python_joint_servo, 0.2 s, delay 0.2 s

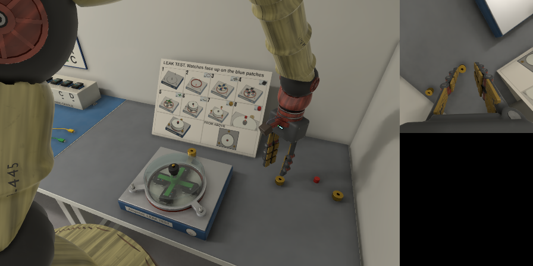R joints 13 26 34 82 1 39 9, 620 -130 863, -1 1 -100, 38 92 1, 42. Torso joints 234. Base. Camera 66 -241 1393, 65 45 -61, 56 -83 -3
arm.servo_j([0.224, 0.455, 0.592, 1.426, 0.019, 0.673, 0.151])
arm.gripper.move(0.042)
torso.move(0.234)
base.move(0.000, 0.000, 0.000)

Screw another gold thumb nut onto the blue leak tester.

arm.servo_j([0.247, 0.495, 0.592, 1.394, 0.004, 0.661, 0.000])
